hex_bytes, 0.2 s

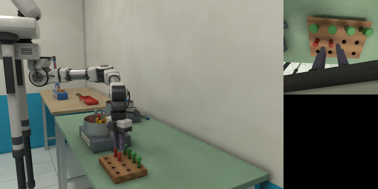R -91 377 901, 1 100 -1, 71 -1 -70, 27. Base. Camera 1290, 0 17 99, 100 -1 0

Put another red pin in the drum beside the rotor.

7FD803841800800800C23800800800
